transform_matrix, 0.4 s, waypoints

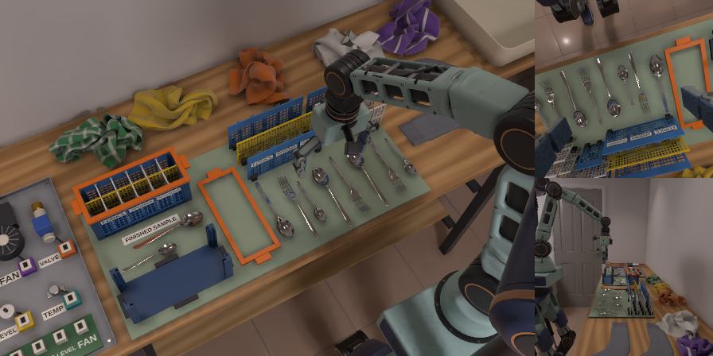R 420 106 1113, 0 0 -100, 0 100 0, 138. Base. Camera -94 541 2134, 45 -25 -86, -45 -89 2
matrix: -1.000 0.000 0.000 0.420 0.000 1.000 0.000 0.106 0.000 0.000 -1.000 1.113; gripper: 0.138
base: 0.000 0.000 0.000

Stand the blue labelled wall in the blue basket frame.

matrix: -1.000 0.000 0.000 0.419 0.000 1.000 0.001 0.106 0.000 0.001 -1.000 1.113
base: 0.019 0.051 0.024
